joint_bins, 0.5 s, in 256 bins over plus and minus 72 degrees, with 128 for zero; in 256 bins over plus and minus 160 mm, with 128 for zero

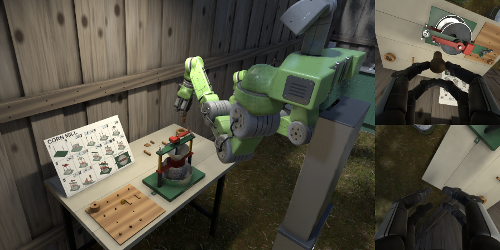R joints 23 -25 93 50 118 144 63, 458 -379 290, 8 -11 -99, 82 57 0, 19, tips 18 -18 146, 18 18 146, -18 18 146, -18 -18 146. L joints -30 27 71 20 43 -137 5, 591 -56 379, 21 5 -98, -27 96 -1, 25, tips 19 20 146, 18 -21 146, -18 -7 142, -18 5 141. Torso joints 813. Base. Camera -210 862 932, 56 -69 -46, -75 -66 7

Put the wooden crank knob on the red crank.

128 128 128 128 128 128 128 40 128 128 128 128 128 128 128 128 128 128 128 128 124 124 134 124 127 128 132 21 127 129 128 128 127 128 128 127 129 128 128 128 128 128 128 128
